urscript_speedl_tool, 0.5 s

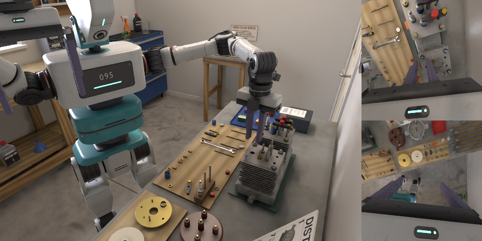R -289 191 448, 0 100 0, -84 0 -55, 128. L 231 467 674, 0 100 0, 75 0 -66, 26. Base. Camera 652, -2 50 87, 100 5 0

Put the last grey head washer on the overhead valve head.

speedl(in_tool([0.000, 0.000, 0.000, 0.00, 0.00, 0.00]), a=5) # right
rq_move(0) # right
speedl(in_tool([-0.188, -0.067, 0.051, 0.01, 0.00, 1.39]), a=5) # left
rq_move(203) # left
set_base([0.000, 0.000, 0.000])
